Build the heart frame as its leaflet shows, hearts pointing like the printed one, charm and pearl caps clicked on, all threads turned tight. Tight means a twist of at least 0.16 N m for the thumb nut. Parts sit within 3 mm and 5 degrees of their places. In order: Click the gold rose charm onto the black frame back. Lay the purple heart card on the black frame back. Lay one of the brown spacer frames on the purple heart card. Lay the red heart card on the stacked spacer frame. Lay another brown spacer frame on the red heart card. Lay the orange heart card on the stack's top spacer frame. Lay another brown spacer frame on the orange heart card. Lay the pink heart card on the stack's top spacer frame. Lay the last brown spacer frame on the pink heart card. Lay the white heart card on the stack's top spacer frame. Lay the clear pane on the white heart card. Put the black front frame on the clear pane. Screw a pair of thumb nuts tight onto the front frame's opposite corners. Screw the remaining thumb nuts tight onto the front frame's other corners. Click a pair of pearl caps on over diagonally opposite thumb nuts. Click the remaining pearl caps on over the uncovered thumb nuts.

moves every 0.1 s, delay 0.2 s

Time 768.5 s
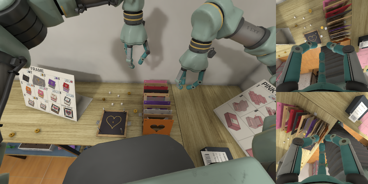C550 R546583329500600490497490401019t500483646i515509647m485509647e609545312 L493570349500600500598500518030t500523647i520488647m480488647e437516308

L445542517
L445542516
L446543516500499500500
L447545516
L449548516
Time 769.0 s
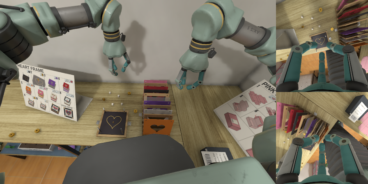C550 R547583329500600490497490401019t500483646i515509647m485509647e610545312 L472586356500600500598500519030t500523647i520488647m480488647e421526309

L452551515501499500500
L457555513
L462559511501499500500
L466561510
L468563509500499500500
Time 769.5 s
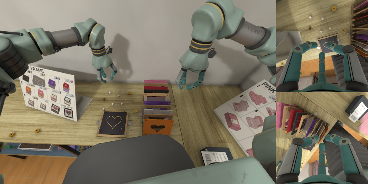C550 R547583329500600490497490401019t500483646i515509647m485509647e610545312 L454606363500600500598500520030t500523647i520488647m480488647e411538308

L470564508
L470564508500499500500
L471564508501499500500
L472561508
L479545505501499500500
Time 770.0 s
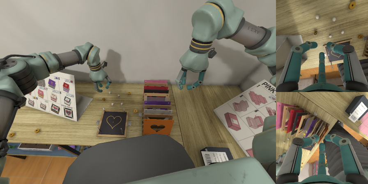C550 R547583329500600490497490401019t500483646i515509647m485509647e610545312 L442630367500600499598500521030t500523647i520488647m480488647e408553307

hold
hold
hold
hold
hold
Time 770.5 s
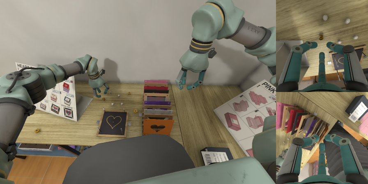C550 R547583329500600490497490401019t500483646i515509647m485509647e610545312 L436644369501600500598500522030t500523647i520488647m480488647e409564307

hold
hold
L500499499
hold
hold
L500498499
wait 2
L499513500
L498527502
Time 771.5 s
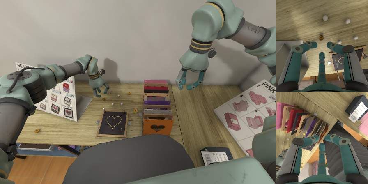C550 R547583329500600490497490401019t500483646i515509647m485509647e610545312 L436645369500600500597500522030t500523647i520488647m480488647e409564307

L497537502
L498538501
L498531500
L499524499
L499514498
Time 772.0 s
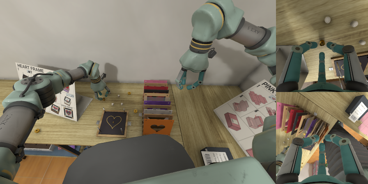C550 R547583329500600490497490401019t500483646i515509647m485509647e610545312 L435655370500600500597500522030t500523647i520488647m480488647e413570307

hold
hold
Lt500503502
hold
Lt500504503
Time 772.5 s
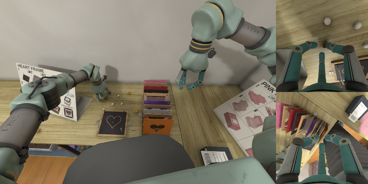C550 R547583329500600490497490401019t500483646i515509647m485509647e609545313 L436658372501600501597498522028t500520645i520488647m480488647e415574308

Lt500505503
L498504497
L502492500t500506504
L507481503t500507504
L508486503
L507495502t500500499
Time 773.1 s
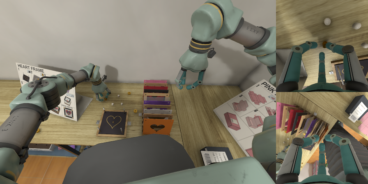C550 R547583330500600490497490401019t500483646i515509647m485509647e609545313 L436658372502600500597498522029t500522646i520488647m480488647e415574308

L503509499t500497498
L501517498
L499514498t500498499
hold
L499503498
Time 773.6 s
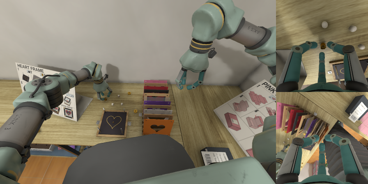C550 R547583329500600490497490401019t500483646i515509647m485509647e610545312 L438658372500600500597500522031t500524647i520488647m480488647e419574308

hold
hold
hold
hold
hold
hold
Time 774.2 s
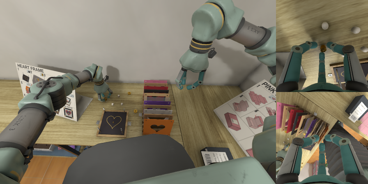C550 R547583329500600490497490401019t500483646i515509647m485509647e610545312 L438660372500600500597500522031t500524647i520488647m480488647e421575308

L499498497
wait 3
L500498495
L501498493
hold
hold
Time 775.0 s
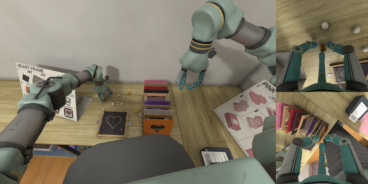C550 R547583329500600490497490401019t500483646i515509647m485509647e610545312 L438660372500600500597500522031t500524647i520488647m480488647e420575308

hold
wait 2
L500498499
L501498501
hold
hold
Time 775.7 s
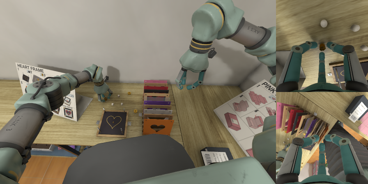C550 R547583329500600490497490401019t500483646i515509647m485509647e610545312 L438660371500600500597500522031t500524647i520488647m480488647e418575308

hold
hold
L498499496
L498499495
hold
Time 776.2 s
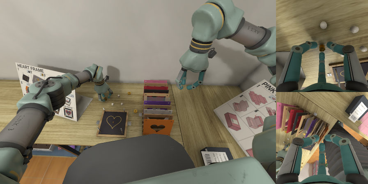C550 R547583329500600490497490401019t500483646i515509647m485509647e610545312 L439660372500600500597500522030t500524647i520488647m480488647e420575308

L499498496
hold
hold
hold
Lt500495500i496502500m504502500
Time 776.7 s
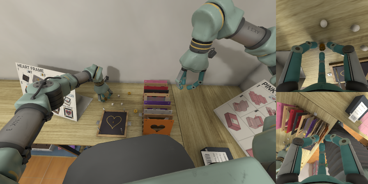C550 R547583329500600490497490401019t500483646i515509647m485509647e610545312 L439660371500600500597500522030t500524647i520488647m480488647e418575308

Lt500494500i495503500m505503500
Lt500494500
Lt500494500i495503500m505503500
Lt500494500i495503500m505503500
Lt500494500i495503500m505503500
Lt500498499i498501499m502501499
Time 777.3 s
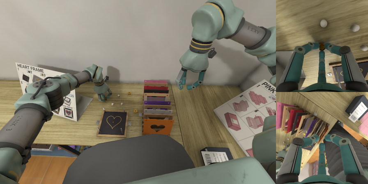C550 R547583329500600490497490401019t500483646i515509647m485509647e610545312 L439660371500600500597500522017t500516647i514492647m486492647e418575308

Lt500494496i492505495m508505495
Lt500489494i486508491m514509491
Lt500486493i483510489m517510489
Lt500487493i484509490
hold
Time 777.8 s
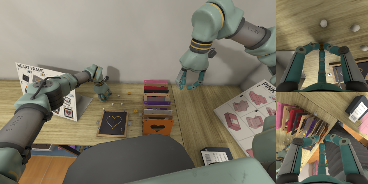C550 R547583329500600490497490401019t500483646i515509647m485509647e610545312 L439660371500600500597500522012t500514647i512493646m487493647e418575308

hold
R486513504 L502481493500512500500e490492498
R472528510 L505465486500524500500
R460541515 L511456472500534500500
R454545517 L516460459500539500500
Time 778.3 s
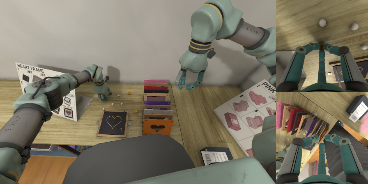C550 R545585330500600490497490401019t500483646i515509647m485509647e609546312 L439658370500600500598500518012t500513646i512493646m488493646e418575308

R454547518 L521468448500541500500
R457549516 L524474443500541500500
R467555512 L526479440500541500500
R478557508 L527482438499541500500
R488544504 L527485438499541500500
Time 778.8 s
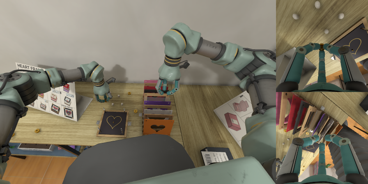C550 R529603337500599490497490401019t500482646i515509647m485509647e597556321 L446645355500600501594500467012t500513646i512493646m488493646e403563304

R495526501 L528486438499541500500
L527487438499541500500
L526488441499539500500
R500500498500501500500 L518491456499529500500
L511494474
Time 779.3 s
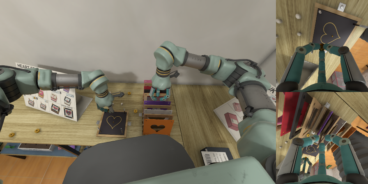C550 R525616338500600490497490401019t500482646i515509647m485509647e592566323 L457640332500600501564500423012t500513646i512493646m488493646e398556302

R500499499 L504497488
R499499499500500500500
hold
hold
L499515499
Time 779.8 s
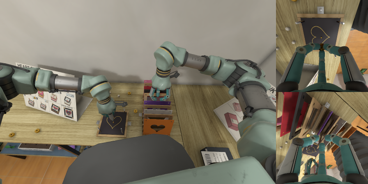C550 R525617338500599490496490401019t500482646i515509647m485509647e592566323 L460638323500600500547500412012t500513646i512493646m488493646e398553302

R500498499 L499531500500500501500
L498543500
L499543501
L499534500
L500524499
L500516499
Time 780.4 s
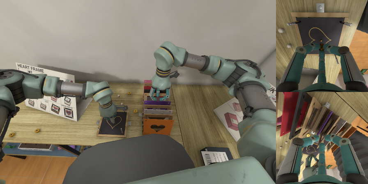C550 R525617338500599490496490401019t500482646i515509647m485509647e592566323 L460649324499600499547500412012t500513646i512493646m488493646e400560303

L500512498
hold
L499504498
hold
hold
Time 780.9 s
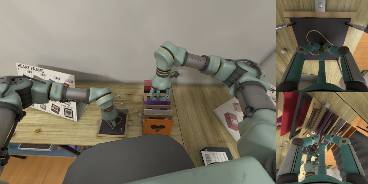C550 R525616338500599490496490401019t500482646i515509647m485509647e592566323 L460656324499600500547500412012t500513646i512493646m488492646e401566303

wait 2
L499499499
R500503498 L499500499t500482490i477513484m523514484
R500511498 L499501499t500478487i472516479m527517479
R500518498 L500502499t500477486i472516478m528517478
R499521498500501500500 L500504499
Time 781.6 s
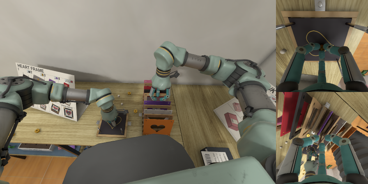C550 R525617338500599490496490401019t500482646i515509647m485509647e592566323 L460657324499600500547500412012t500513646i512493646m488493646e401566303

R499521498 L500506499
R499520497 L499509499
R499516497 L499511499
L499513499
L499513498
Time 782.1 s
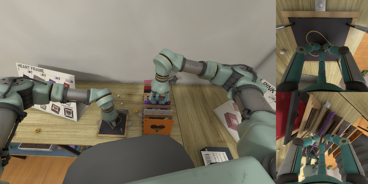C550 R525624338500599490496490401019t500482646i515509647m485509647e592571322 L460657324499600500547500412011t500513646i512493645m488493646e401566303

R499501500 L499513498
hold
hold
hold
hold
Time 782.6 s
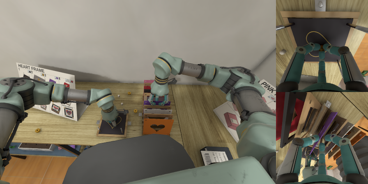C550 R525627338500599490495490401019t500482646i515509647m485509647e591573322 L460658325499600500547500412010t500512645i511493645m488493645e401567304

hold
R500499501
R500499502
hold
R500499501
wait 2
Rt500504500i496498500m504498500 L499507498t500488494i485509491m515509491
L499502498t500499500i499500500m501500500
Rt500504500i496497500m504497500 L499499498t500501500i501500500m499500500
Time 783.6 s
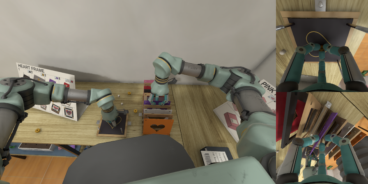C550 R525627339500599490495490401019t500483646i515509647m485509647e591573322 L460658325499600500547500412011t500512645i511493645m488493645e401567304

Rt500504500i495497500m505497500 L499496499t500503500i502499500m498499500
Rt500504500 L499490499t500503500i502499500m497499500
Rt500504501i495497500m505497500 L499481498t500508500i506496500m494496500
Rt500499500i495497499m505497499 L500470498t500509500i507496501m494497501
Rt500501499i498499499m504498499 L500460498t500506500i505497501m495497501
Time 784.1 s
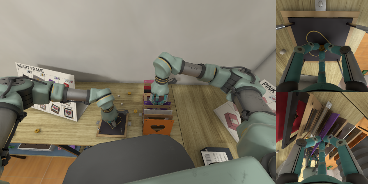C550 R525627338500599490496490401005t500489647i509505647m491505647e592573321 L460657324499600499547500412018t500517646i515491645m485491646e401566303

Rt500510494i489493492m511493492 L500454499i503499501
R500497500t500520489i479488483m521488483 L499453499
R500487502t500525485i472484475m528484475 L498465495500496494500
R499473504i473484477 L495479491500491488500
R498457505t500522486m526484477 L493491488500486483500
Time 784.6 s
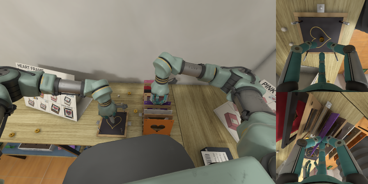C550 R525627338500599490495490401000t500491646i506503645m495504645e592573321 L460642324499600500547500412032t500524646i521488647m479488646e399557303

R496445505e493469510 L491497486500484480500
R494436504e490464511 L491499486500484479500
R493431503 L491499486500484479500
R492428502 L492499486500484479500
R491429501499500500500 L492499486500483479500
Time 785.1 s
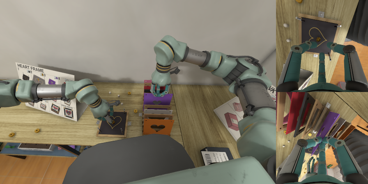C550 R524609340500599490495490401000t500492646i505504645m495504645e591563324 L458639320522598502561488421032t500524646i521488647m479488646e386559293

R485442499494501501500 L492500485500483478500
R479458496488504503500 L492500485500483478500
R473478494483506504500 L492500486500483478500
R470493492480508505500 L493500486500484479500
R468502491478508505500 L493500486500484479500
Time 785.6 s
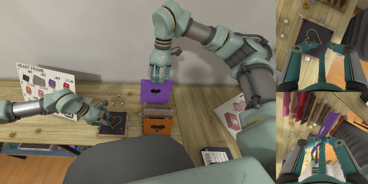C550 R519587341498599483494483402000t500492646i505504645m495504645e585548327 L456639315547588509570469436032t500524646i521488647m479488646e371569276

R468507490477508506500 L494500485500484479500
R467508490477508506500 L494499485500484478500
R468509490477508506500 L495498485500485478500
R468509490477509505500 L496497486500485477500
R468509490477509506500 L497495486501486477500
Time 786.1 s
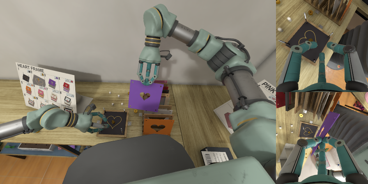C550 R507588337488589457486455412000t500492646i505504645m495504645e575553331 L454638310566572521571449452032t500524646i521488647m479488646e363575257

R468509490477509506500 L498494487501487476500
R468510490477508506500e470535499 L499493487502488476500
R468510490477508506500 L500492488502489476500
R468510489477508506500 L500490489502489476500
R468510489477509506500 L502488489502490475500
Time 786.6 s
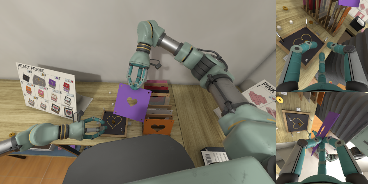C550 R494591333476571434481430431000t500492646i505504645m495504645e565565332 L454636305581548534559428462032t500524646i521488647m479488646e360580241

R470509489478508505500 L503486490503491475500
R478507492484506504500 L504485490503492474500
L504483490504493474500
L505482490504494473500
L505482491505494473500
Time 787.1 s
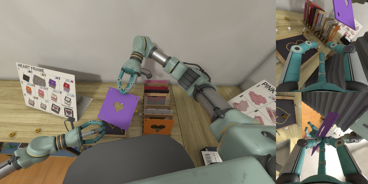C550 R482595329465549420480413455000t500492646i505504645m495504645e555578330 L455631302587520544537413466032t500524646i521488647m479488646e364593224

L506482491505494473500e540546463
L506482491505494474500e547547463
L506482491505494474500e551546465
L506482491505494474500e556544468
L507482491504494474500e560543471
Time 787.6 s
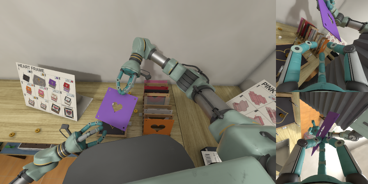C550 R481595329464547420481412457000t500492646i505504645m495504645e554579330 L456624299585487551508408463032t500524646i521488647m479488646e376609209

L507483491504495475500e559537475
L505487493503496482500
hold
L502496498
hold
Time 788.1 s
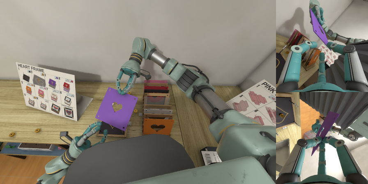C550 R481595329464547420481412457000t500492646i505504645m495504645e553579330 L458617296573459555482411458032t500524646i521488647m479488646e397624198

L501499499
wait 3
R502498498 L502499499
R503498497 L503499500
hold
R502499498 L502499500
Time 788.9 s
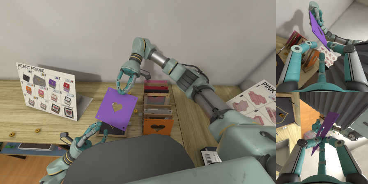C550 R481595329464547420481412457000t500492646i505504645m495504645e553579330 L458617296572458556481412457032t500524646i521488647m479488646e399625197

hold
hold
L510494504t500496500i496502500m504503500
L518489509501499501500
L524485513i496502500m504503500
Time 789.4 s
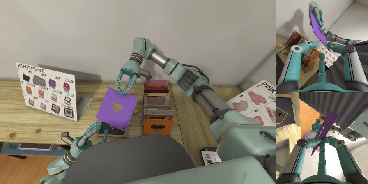C550 R481595329464547420481412457000t500492646i505504645m495504645e554580330 L458617296572458556481412457032t500524646i521488647m479488647e400626197

L522485513t500496501i496503500m504502500
L516489509500500501500i496503500m504502500
Lt500496500i495503500m505502500
Lt500494500i495502500m505502500
Li495502500m505503500
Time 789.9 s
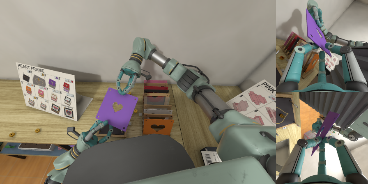C550 R481595329464547420481412457000t500492646i505504645m495504645e554580329 L465612301572458556482412456018t500518647i515492647m485492647e402628201

Lt500495500i495503500m505503500
Lt500495500i495503500m505503500
Lt500495500i495503500m505503500
Lt500500499i499501499m505503499
Lt500491494i488507492m511507492
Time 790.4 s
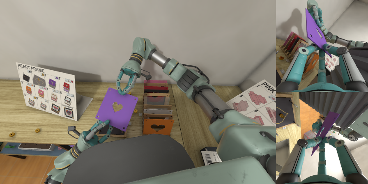C550 R481595329464547420481412457000t500492646i505504645m495504645e554580330 L466612301572458556482412457004t500511647i508495647m492495647e402628202

Lt500482489i478513483m521513483
Lt500475484i471517475m527517475
Lt500477485
Rt500517490i479488484m520487484
R501499499t500506497i492495495m507495495 L500500499
R500501499t500499500i501500500m499500500 L500501500m526516477
R500503500t500498500i502501500m498501500 L499503500
R501503502t500497500i503501500m498501500 L499505501500499500500t500478486
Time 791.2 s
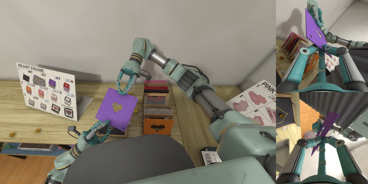C550 R481595329464547420481412457000t500491646i506504646m495504646e554580329 L466612301572458556482412457000t500508646i505496646m495496646e402628202

R507497510502500500500t500497499i503502499m497502499 L497511502496497501500
R516491517504499499500t500491500i508504500m492504500 L495518503493494502500
R525492513510497498500m492504501 L494523503489491502500
R531498502516494496500t500495500i506503501m493503501 L493525503488490503500
R534504491521492495500t500500501 L493526504487489503500
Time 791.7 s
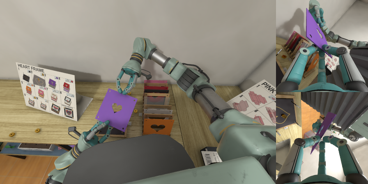C550 R482595331464548420481412456010t500485646i510506645m490507645e554577330 L465615302571460558484410459000t500508646i505496646m495496646e403629201

R535508485523492494500t500501500 L493526504487490503500
R536509483523491494500 L493526504487489502500
R536510483524491494500 L493526504487489502500
R535511483524491494500 L493527504487489503500
R535511482524491495500 L492527505487490503500
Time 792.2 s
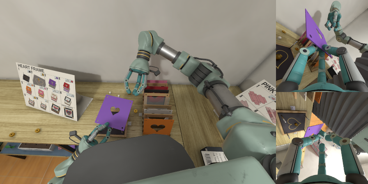C550 R495597330474569432480427434021t500481646i516509646m484509646e566572331 L462626304563473573491404473000t500508646i505496646m495496646e405628195

R535511482523491495500 L492526505488490503500
R535511482523492495500e532496491 L493526504488490502500
R535511482523492494500e532496490 L493524504489490502500
R535511482523492494500e530495490 L494521503490492502500
R535511482523491494500e530494489 L496514503493494502500
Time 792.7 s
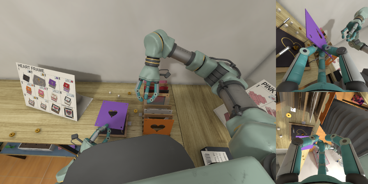C550 R508602325487588454485453413021t500481646i516509646m484510646e579570328 L458637307553488584497401488000t500508646i505496646m495496646e408628191

R534513483523491494500 L498508501
R529526485519492495500 L499503500
R522537488515494496500
R514534492
R507521496
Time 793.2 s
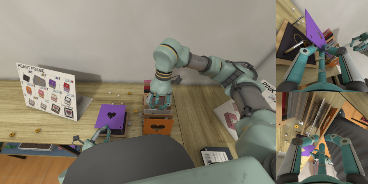C550 R522608320497598482493482402021t500481646i516509646m484510646e590569324 L456643308546497589500400497000t500508646i505496646m495496646e410628190

hold
hold
R500500499
hold
hold
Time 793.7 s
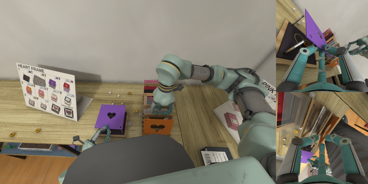C550 R525617318500599489496489401021t500481646i516509646m484510646e594572321 L456644308546498589500400497000t500508646i505496646m495496646e410628190

hold
hold
R499499500 L499499500
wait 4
R500507498 L501502498500499499500
R500514497 L502505498
R500520496 L502508497
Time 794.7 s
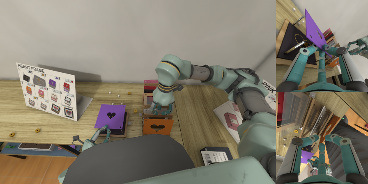C550 R525617319500599489496489401021t500481646i516509646m484510646e593572321 L456644308546498589500400497000t500508646i505496646m495496646e410628190

R500520496 L502509498
R500520497 L501510498
R500518497 L500511499
hold
R500506498
